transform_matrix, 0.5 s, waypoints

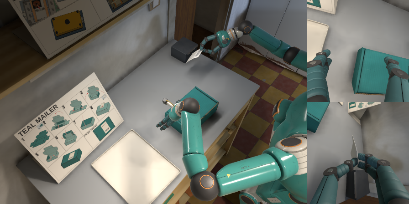R 653 -147 1021, 57 68 -46, 64 -2 77, 0, tips 0 -7 143, 12 5 145, -12 5 145. L 548 267 970, 50 -15 -85, 7 -98 21, 126, tips 0 74 145, 12 -73 147, -12 -73 147. Base. Camera 137 852 2008, 40 -46 -80, -76 -64 -1
right matrix: -0.517 0.639 0.570 0.653 0.731 -0.017 0.682 -0.147 0.445 0.769 -0.458 1.021; gripper: 0.000; thumb: 0.000 -0.007 0.143; index: 0.012 0.005 0.145; middle: -0.012 0.005 0.145
left matrix: 0.864 0.065 0.500 0.548 0.162 -0.975 -0.152 0.267 0.478 0.212 -0.853 0.970; gripper: 0.126; thumb: 0.000 0.074 0.145; index: 0.012 -0.073 0.147; middle: -0.012 -0.073 0.147
base: 0.000 0.000 0.000

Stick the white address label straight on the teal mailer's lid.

right matrix: -0.508 0.643 0.573 0.605 0.732 -0.028 0.680 -0.064 0.454 0.765 -0.457 1.019; thumb: 0.000 0.007 0.136; index: 0.012 -0.006 0.139; middle: -0.012 -0.008 0.139
left matrix: 0.863 0.065 0.500 0.548 0.162 -0.975 -0.152 0.267 0.478 0.212 -0.852 0.970; thumb: 0.000 0.073 0.145; index: 0.012 -0.073 0.146
